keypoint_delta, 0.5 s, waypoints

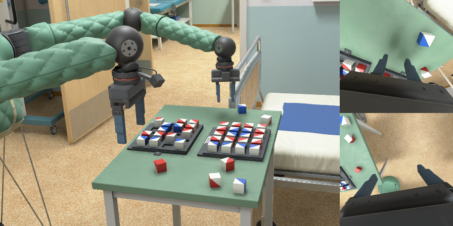R -116 425 1047, 0 100 0, -31 0 -95, 110. L 195 614 1785, -2 98 -18, 100 1 -4, 46. Camera 695, -2 35 94, 100 5 0

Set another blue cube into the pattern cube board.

R500500500 L572521528504504550504505538
